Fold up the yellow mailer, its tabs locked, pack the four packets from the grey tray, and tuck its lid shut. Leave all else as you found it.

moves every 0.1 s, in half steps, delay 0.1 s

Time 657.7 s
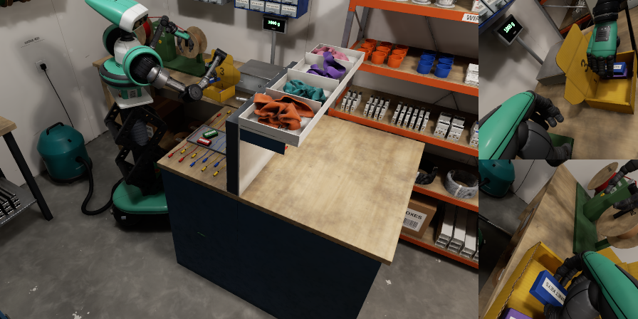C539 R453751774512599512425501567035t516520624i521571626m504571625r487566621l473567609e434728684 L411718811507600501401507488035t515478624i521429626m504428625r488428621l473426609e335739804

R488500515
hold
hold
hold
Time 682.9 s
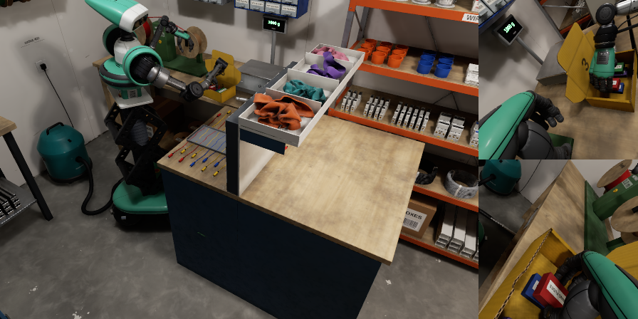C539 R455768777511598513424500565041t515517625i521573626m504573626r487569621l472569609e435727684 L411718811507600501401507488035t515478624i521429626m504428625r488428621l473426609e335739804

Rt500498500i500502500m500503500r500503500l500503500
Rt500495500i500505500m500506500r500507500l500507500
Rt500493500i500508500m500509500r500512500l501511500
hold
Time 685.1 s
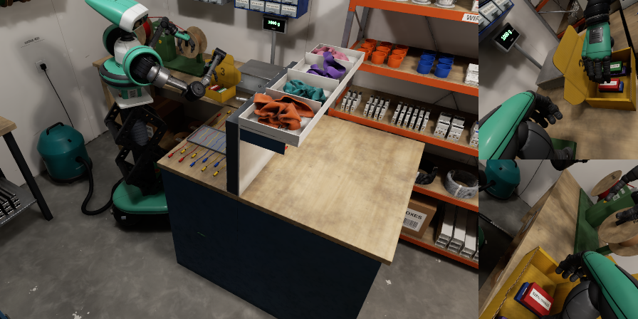C539 R454748770513598517423499563075t515502625i521592626m504593626r488593622l473594607e438725677 L413720809512599511401512499056t515489624i521417625m504417625r488417622l473416609e329739806

R550474445539482478500i500502500 L527530471540540482500l500492498
R568482447547478473500 L529530471542542480500m500494500l500494498
R576488448551474471500 L529532471542542480500
R578488450554474470500 L527534473542542480500
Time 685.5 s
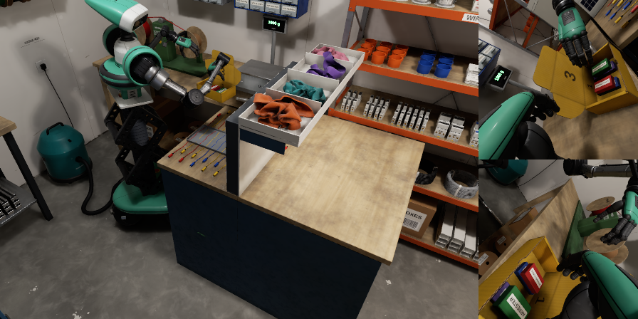C539 R468743760525583551413495550079t515500624i521594625m504594626r488595622l473592608e437728661 L420726804532589533408520534080t515500624i521406625m504406625r487405621l473405607e320741804

R578490452554476470500 L527534475540542482500l500499500
R575492456551476471500 L527534477540542482500
R560494466541480476500 L529534477540542480500
R541496478528488483500 L529536477542542480500
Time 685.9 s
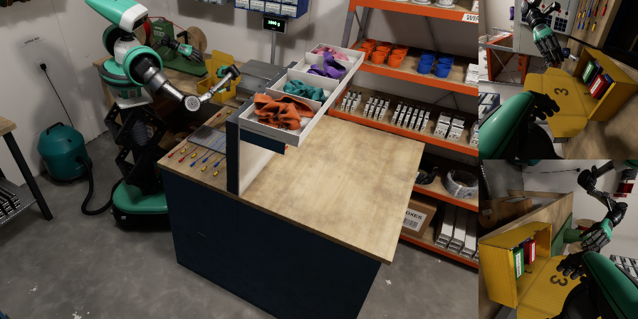C539 R483740752528553580406498534079t515500624i521594626m504594626r488595622l473592608e434731655 L427733799555571544427516566080t515501624i521406625m504406625r487405621l473406607e311740803

R519498490513494491500 L526534479540542480500
L524532480538540482500
L518524484530530487500
L513516489519520490500
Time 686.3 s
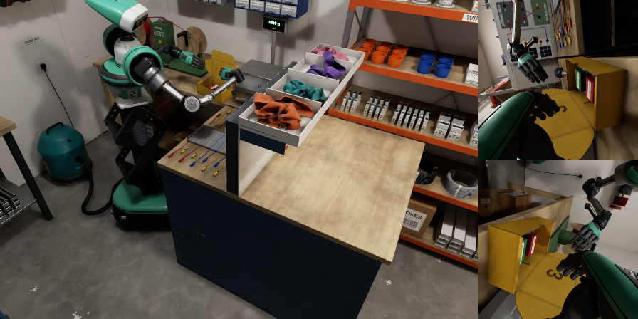C539 R485739750528547584405500531079t515500624i521594626m504594626r488595622l473592608e434731655 L433739794575551543449503586080t515501624i521406625m504406625r488405621l473406607e307736807

L509508495511512495500e500496504
hold
L500498500
hold
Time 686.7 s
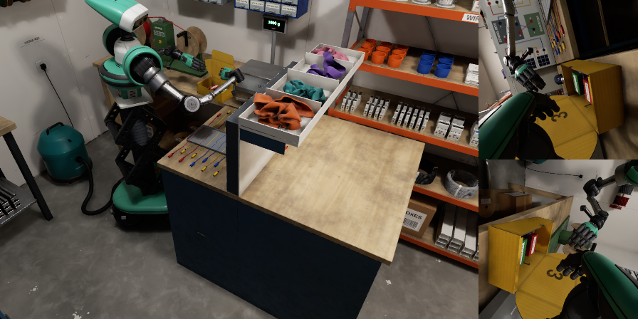C539 R485739750528547584405500531079t515500624i521594626m504594626r488595622l473592608e434731655 L434740794578547541453500588080t515501624i521406625m504406625r488405621l473406607e307735808

hold
R507502507 L505502509
R516504516500498500500 L514504518
R527508527 L525508529
R534512536500498500500 L532512538
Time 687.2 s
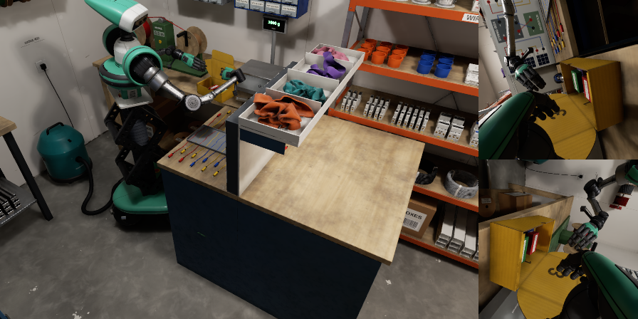C539 R489740753527547584405500530079t515500624i521594626m504594626r488595622l473592608e436729659 L437741797578547541453500588080t515501624i521406625m504406625r488405621l473406607e309735809

R538514540500498500500 L536512542
R536512538500498500500 L534512542
R529508529500498500500 L525508533
R520506520 L516506522
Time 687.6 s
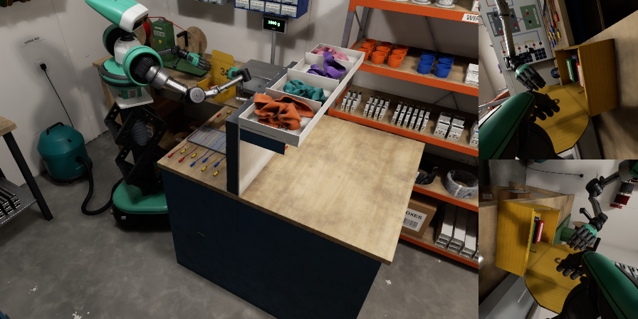C539 R495743761525547585404499529079t515500624i521594626m504594626r488595622l473592608e439725669 L443743805578547541453500589080t515501624i521406625m504406625r488405621l473406607e314734811

R509502509 L509500511
L502500502
hold
hold
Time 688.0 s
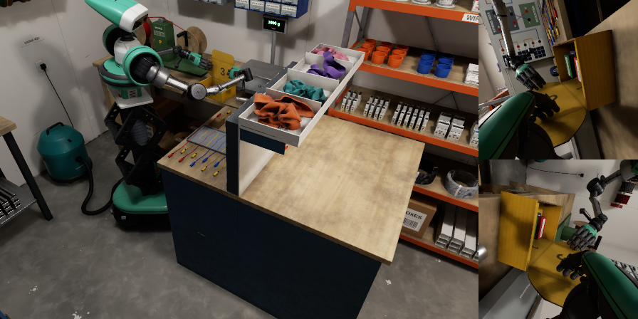C539 R497744763525547585404499529079t515500624i521594626m504594626r488595622l473592608e441722673 L445744807578547541454500589080t515501624i521406625m504406625r488405621l473406607e316733812

R495500506498498500500t500504500i500498500m500498500r500497500l499496501 L506498497t500496500i500504500m500503500r500503500l500503501
R489500513t500506500i500496500m500496500r500495500l499494501 L513498491500502502500t500493500i500507500m500505500r500505500l500505502
R487498513498498500500i500496500m500496500r500495500l499496500 L515500490i500507500m500505500r500505500l499505501
R487500509498498500500t500505500i500496500m500496500r500495500l499501499 L511500489498502502500t500494500i500507500m500505500r500505500l499504500
